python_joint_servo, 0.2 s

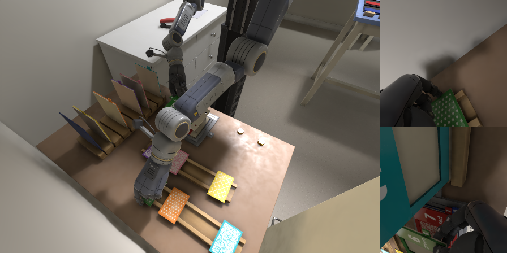R joints -13 -25 -8 98 42 -33 109, 354 13 78, 54 84 -1, 12 -10 -99, 0, tips 16 38 124, 24 54 125, 8 52 124, -10 43 56, -22 41 51. L joints -2 40 -4 36 -8 -40 18, 670 179 21, 0 -1 -100, -99 -13 0, 57, tips 15 2 125, 15 -96 126, 6 -43 69, -10 -41 61, -22 -40 55. Torso joints 752. Base. Camera 742 383 571, -48 -38 -79, -63 77 1
right.servo_j([-0.231, -0.438, -0.133, 1.711, 0.741, -0.572, 1.907])
right.gripper.move(0.000)
right.move_thumb(0.016, 0.038, 0.124)
right.move_index(0.024, 0.054, 0.125)
right.move_middle(0.008, 0.052, 0.124)
right.move_ring(-0.010, 0.043, 0.056)
right.move_little(-0.022, 0.041, 0.051)
left.servo_j([-0.036, 0.703, -0.073, 0.631, -0.139, -0.707, 0.316])
left.gripper.move(0.057)
left.move_thumb(0.015, 0.002, 0.125)
left.move_index(0.015, -0.096, 0.126)
left.move_middle(0.006, -0.043, 0.069)
left.move_ring(-0.010, -0.041, 0.061)
left.move_little(-0.022, -0.040, 0.055)
torso.move(0.752)
base.move(0.000, 0.000, 0.000)

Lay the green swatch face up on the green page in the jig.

right.servo_j([-0.218, -0.432, -0.147, 1.701, 0.704, -0.577, 1.931])
right.move_thumb(0.015, 0.058, 0.116)
right.move_index(0.022, 0.047, 0.123)
right.move_middle(0.005, 0.041, 0.118)
right.move_ring(-0.011, 0.043, 0.056)
right.move_little(-0.021, 0.041, 0.052)
left.gripper.move(0.042)
left.move_thumb(0.015, -0.002, 0.125)
left.move_index(0.015, -0.093, 0.126)
left.move_little(-0.021, -0.039, 0.056)
